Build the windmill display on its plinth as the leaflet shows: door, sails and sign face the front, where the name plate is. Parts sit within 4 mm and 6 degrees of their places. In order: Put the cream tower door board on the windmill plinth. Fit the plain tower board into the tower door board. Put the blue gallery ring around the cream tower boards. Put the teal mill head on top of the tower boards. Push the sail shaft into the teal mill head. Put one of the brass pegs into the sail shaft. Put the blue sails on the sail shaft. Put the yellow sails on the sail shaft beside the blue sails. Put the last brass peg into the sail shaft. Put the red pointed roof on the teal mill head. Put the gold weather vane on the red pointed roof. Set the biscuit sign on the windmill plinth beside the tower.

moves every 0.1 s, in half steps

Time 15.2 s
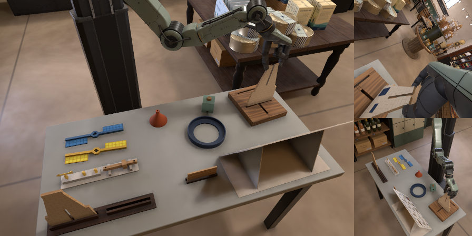C547 R606653470509594467593504536033t520520649i520589650m508554576r486551567e497630489

hold
R500494500
hold
hold
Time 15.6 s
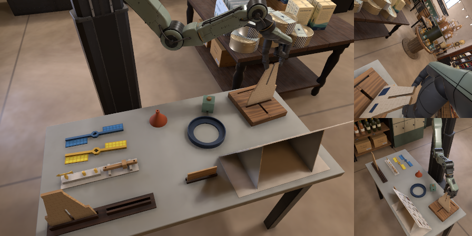C547 R606652471509594467593504536033t520520649i520589650m508554576r486551567e498630489

hold
hold
hold
hold
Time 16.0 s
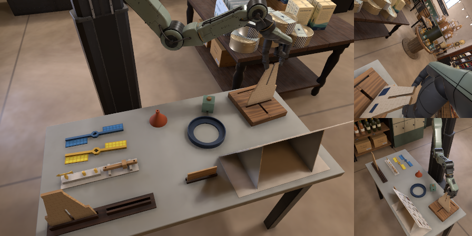C547 R606652470509594467593504536033t520520649i520589650m508554576r486551567e498630489

R501500498
hold
R501500498499500502500
hold
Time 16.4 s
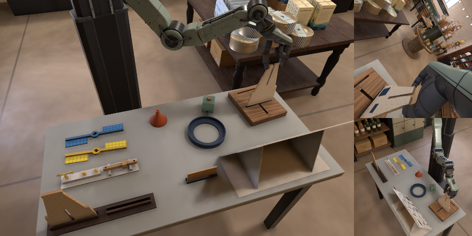C547 R607652470508594467593505536033t520520649i520589650m508554576r486551567e498629489

hold
hold
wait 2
R497500501
R497502501
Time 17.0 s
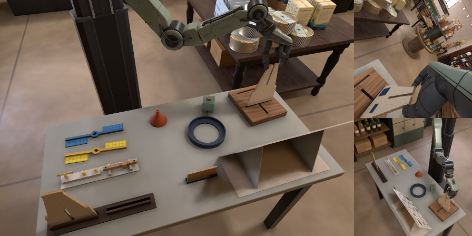C547 R606653470508594467593505536033t520520649i520589650m508554576r486551567e498629489

R499504502
R500504500
R500504500
R500506500
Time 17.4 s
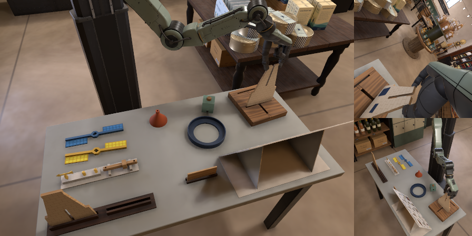C547 R607654470508594467593505536033t520520649i520589650m508554576r486551567e498630489

hold
hold
R500500500
hold
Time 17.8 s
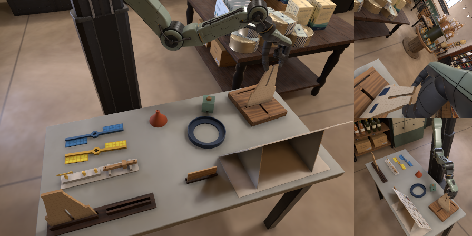C547 R607654470508594467593505536033t520520649i520589650m508554576r486551567e497630489

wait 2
R500500500
R500502500501500498500
R496504499501500496500
R490506497501500496500
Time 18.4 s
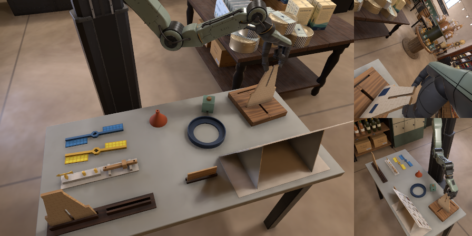C547 R607655470509594467593504536033t520520649i520589650m508554576r486551567e497630489

R489508496501500496500
R490510497501500496500
R494510498501500496500
R496512499
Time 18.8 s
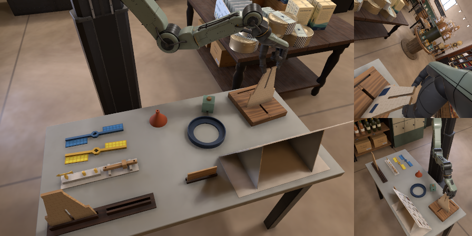C547 R605657470512594468593501536033t520520649i520589650m508554576r486551567e493633489

hold
R498500499
hold
hold
R500500500t500516497i501484497
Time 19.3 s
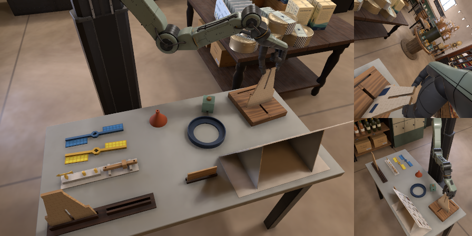C547 R604658470512594468593500536033t520520649i520589650m508554576r486551567e493634489

Rt500505499i500495499
Rt500499500i501500500
Ri501501500
hold
Rt500499500i500501500
Rt500497500i500502500
Rt500494500i500507500m500499504r500499504
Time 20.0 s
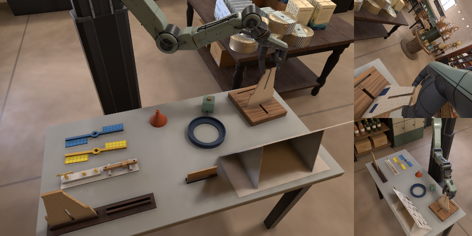C547 R604658470512594468593500536037t520517649i520592650m508554576r486551567e493634489

Rt500492500i500510500m500498508r500499506
Rt500493500i500509500m500498509r501499506
Rm500500507r501499506
Ri499502500m500500505r500499506
